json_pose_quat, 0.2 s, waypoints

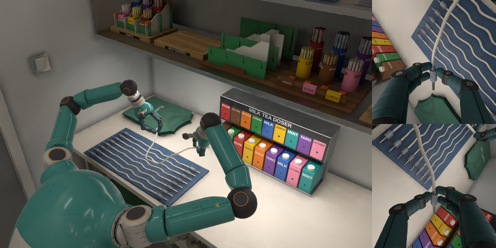R 521 -121 224, 28 45 -85, 54 65 53, 8, tips 0 -13 144, 12 11 145, -12 13 146. L 532 139 187, 23 -41 -89, -63 63 -45, 8, tips 0 12 144, 12 -11 145, -12 -14 146. Base. Camera -341 -795 1060, 63 54 -55, 65 -76 0
{"right": {"position": [0.521, -0.121, 0.224], "rotation": [0.062, 0.318, 0.907, 0.270], "gripper": 0.008, "thumb": [0.000, -0.013, 0.144], "index": [0.012, 0.011, 0.145], "middle": [-0.012, 0.013, 0.146]}, "left": {"position": [0.532, 0.139, 0.187], "rotation": [0.031, -0.358, 0.903, -0.237], "gripper": 0.008, "thumb": [0.000, 0.012, 0.144], "index": [0.012, -0.011, 0.145], "middle": [-0.012, -0.014, 0.146]}, "base": [0.000, 0.000, 0.000]}

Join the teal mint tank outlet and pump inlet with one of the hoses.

{"right": {"position": [0.500, -0.139, 0.234], "rotation": [0.058, 0.250, 0.916, 0.308], "gripper": 0.000, "thumb": [0.000, 0.001, 0.138], "index": [0.012, 0.000, 0.141], "middle": [-0.012, 0.000, 0.141]}, "left": {"position": [0.518, 0.090, 0.195], "rotation": [0.023, -0.302, 0.914, -0.268], "gripper": 0.000, "thumb": [0.000, -0.002, 0.138], "index": [0.012, -0.001, 0.141], "middle": [-0.012, -0.002, 0.141]}}
